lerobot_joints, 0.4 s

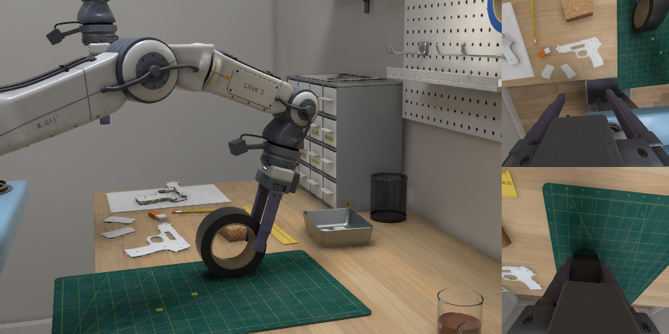R joints -21 63 49 6 85 18, 758 24 59, -31 -1 -95, 3 -100 0, 48. L joints 16 -13 123 0 70 -16, 518 254 266, 0 0 -100, 0 -100 0, 80. Torso joints 598. Camera 505 -1028 409, 23 95 -20, 97 -23 -2
{"right_j1.pos": -20.9, "right_j2.pos": 62.9, "right_j3.pos": 48.9, "right_j4.pos": 5.8, "right_j5.pos": 85.4, "right_j6.pos": 17.7, "right_grip.pos": 60, "left_j1.pos": 16.1, "left_j2.pos": -12.8, "left_j3.pos": 122.9, "left_j4.pos": 0.0, "left_j5.pos": 69.9, "left_j6.pos": -16.1, "left_grip.pos": 100, "t1.pos": 597.6}

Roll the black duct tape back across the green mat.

{"right_j1.pos": -21.0, "right_j2.pos": 62.6, "right_j3.pos": 49.7, "right_j4.pos": 5.7, "right_j5.pos": 84.6, "right_j6.pos": 17.8, "right_grip.pos": 87, "left_j1.pos": 16.1, "left_j2.pos": -12.8, "left_j3.pos": 122.9, "left_j4.pos": 0.0, "left_j5.pos": 69.9, "left_j6.pos": -16.1, "left_grip.pos": 100, "t1.pos": 597.5}
